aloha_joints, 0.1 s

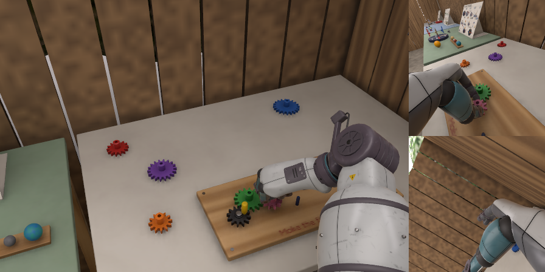R joints 6 15 -6 116 -108 27 -140, 623 -74 348, 30 95 10, 95 -30 6, 119, tips 21 -14 152, 30 130 154, 6 130 155. L joints 4 15 -18 115 -27 -99 108, 530 273 60, 39 -4 -92, -5 -100 2, 4, tips 21 -41 153, 24 -75 155, 9 -55 79. Torso joints 569. Camera 8 508 667, 78 -12 -62, -17 -98 -2
[0.077, 0.268, -0.307, 2.014, -0.475, -1.720, 1.886, 0.03, 0.021, -0.041, 0.153, 0.024, -0.075, 0.155, 0.009, -0.055, 0.079, 0.113, 0.260, -0.106, 2.019, -1.878, 0.476, -2.440, 1.00, 0.021, -0.014, 0.152, 0.030, 0.130, 0.154, 0.006, 0.130, 0.155, 0.569]

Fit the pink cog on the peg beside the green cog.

[0.074, 0.267, -0.307, 2.005, -0.476, -1.710, 1.891, 0.00, 0.022, -0.049, 0.151, 0.025, -0.067, 0.153, 0.009, -0.055, 0.079, 0.113, 0.260, -0.106, 2.019, -1.878, 0.475, -2.440, 1.00, 0.021, -0.013, 0.152, 0.030, 0.130, 0.154, 0.006, 0.130, 0.155, 0.569]
